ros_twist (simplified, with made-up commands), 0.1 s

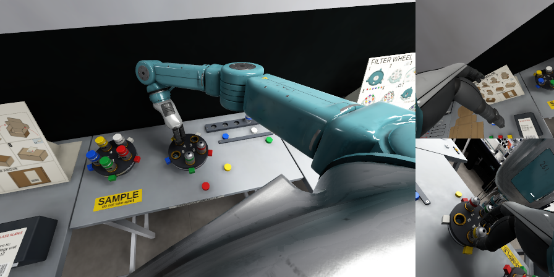R 469 -129 121, 0 2 -100, -100 8 0, 34, tips 15 22 125, 24 72 126, 6 71 126. L 446 351 528, 0 0 -100, -100 0 0, 96, tips 15 12 123, 21 -106 124, 4 -106 125. Base. Head -31 54. Camera 104 -38 590, 51 -31 -81, -52 -85 0

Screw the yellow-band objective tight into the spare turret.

right_twist: {linear: {x: 0.000, y: 0.006, z: -0.003}, angular: {x: 0.04, y: 0.00, z: 0.51}}
right_gripper: {position: 0.024}
right_thumb: {thumb_x: 0.000, thumb_y: 0.000, thumb_z: 0.000}
right_index: {index_x: 0.003, index_y: -0.016, index_z: 0.000}
right_middle: {middle_x: 0.000, middle_y: -0.016, middle_z: 0.000}
left_twist: {linear: {x: 0.000, y: 0.000, z: 0.000}, angular: {x: 0.00, y: 0.00, z: 0.00}}
left_gripper: {position: 0.096}
left_thumb: {thumb_x: 0.000, thumb_y: 0.000, thumb_z: 0.000}
left_index: {index_x: 0.000, index_y: 0.000, index_z: 0.000}
left_middle: {middle_x: 0.000, middle_y: 0.000, middle_z: 0.000}
cmd_vel: {linear: {x: 0.000, y: 0.000}, angular: {z: 0.00}}
head: {pan: 0.00, tilt: 0.00}
